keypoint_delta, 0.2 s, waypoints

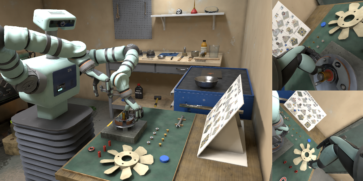R -145 308 862, 0 100 0, 93 0 -37, 31, tips 12 9 104, 13 69 105, 5 37 62. L -44 491 1002, -19 98 8, -89 -21 42, 21, tips 13 -23 104, 20 -57 105, 4 -56 105. Base. Camera 583, -1 32 95, 100 4 0

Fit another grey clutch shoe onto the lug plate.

R500500500504500498495500502t500500500i500499500 L500492501496499501504501497t500500500i500499500m500499500 B500500500
